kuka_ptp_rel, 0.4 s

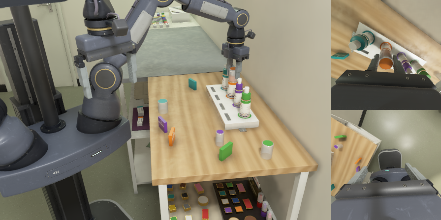R joints -48 30 1 74 -13 92 50, 373 56 309, 0 0 -100, 0 -100 0, 110. L joints 55 22 -11 71 -4 69 15, 261 668 128, 0 -1 -100, 98 -19 0, 38. Torso joints 503. Base. Camera 925 -224 564, -69 54 -48, 64 76 -5

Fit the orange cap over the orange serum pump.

L: PTP_REL {A1 0.02, A2 0.01, A3 -0.04, A4 0.11, A5 0.04, A6 -0.11, A7 -0.06}
L: GRIP(52.1)
